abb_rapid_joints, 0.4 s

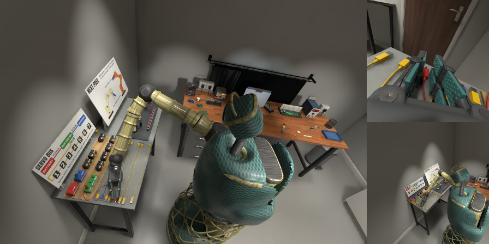R joints 106 26 37 103 43 -43 35, 653 77 24, -20 94 -26, 98 20 -1, 18. Torso joints 665. Base. Camera 402 508 1140, -10 -71 -70, -99 0 15
MoveAbsJ [105.6,26.0,37.1,102.9,43.1,-43.1,35.2], vmax, fine, tool0;
g_MoveTo 18.1;
Set_torso [664.6];
Set_base [0.0,0.0,0.0];

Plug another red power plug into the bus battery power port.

MoveAbsJ [105.4,26.1,37.3,102.9,43.1,-42.8,34.7], vmax, fine, tool0;
g_MoveTo 0.1;
